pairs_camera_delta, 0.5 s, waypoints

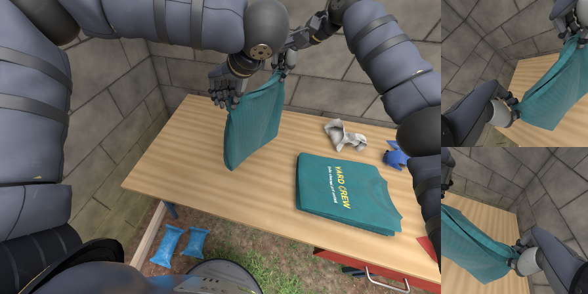R 188 -229 550, 0 65 76, -70 -55 46, 2, tips 18 33 125, 23 51 126, 4 49 126, -13 47 122, -28 49 109. L 30 -121 460, 0 64 77, 44 69 -58, 1, tips 15 -36 124, 21 -53 126, 7 -52 127, -13 -47 121, -27 -49 109. Base. Head 15 50. Camera 1452, 0 -64 -77

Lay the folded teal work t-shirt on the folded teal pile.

R: position x=+0 y=-4 z=+3 rotation rx=+0.5 ry=-1.1 rz=-1.3 grip=-2 thumb thumb_x=+2 thumb_y=+35 thumb_z=-16 index index_x=-4 index_y=-21 index_z=-10 middle middle_x=+2 middle_y=-10 middle_z=-6 ring ring_x=+0 ring_y=+0 ring_z=+0 little little_x=+0 little_y=+0 little_z=+0 | L: position x=+5 y=+0 z=-1 rotation rx=-0.1 ry=-1.1 rz=-1.4 grip=-1 thumb thumb_x=+4 thumb_y=-34 thumb_z=-16 index index_x=-2 index_y=+22 index_z=-10 middle middle_x=-2 middle_y=+11 middle_z=-6 ring ring_x=+0 ring_y=+0 ring_z=+0 little little_x=+0 little_y=-1 little_z=+0 | base forward=+0 left=+0 turn_left=+0.0
